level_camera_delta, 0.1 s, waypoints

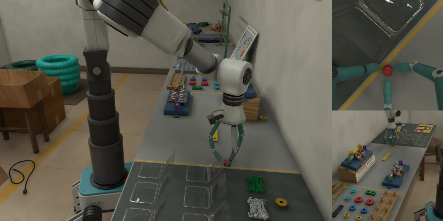R 198 521 736, 1 100 0, -8 0 100, 31, tips 0 -23 199, 18 11 200, -19 11 199. Base. Camera 544, 0 42 91, 100 0 0

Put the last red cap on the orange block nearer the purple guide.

R500510500500500500485t500510500i495497500m504498500 B500500500
